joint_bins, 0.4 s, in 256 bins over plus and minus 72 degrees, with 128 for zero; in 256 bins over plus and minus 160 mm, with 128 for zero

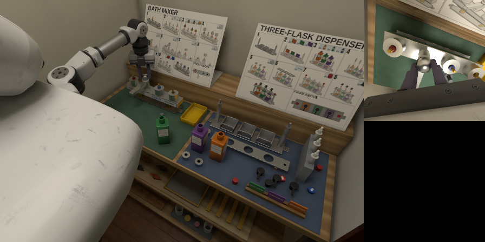R joints -55 100 83 70 82 100 139, 818 206 143, 0 0 -100, 42 -91 0, 30. Torso joints 602. Camera 97 -315 676, 66 30 -69, 40 -91 -1

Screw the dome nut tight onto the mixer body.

128 127 127 129 129 129 162 105 128
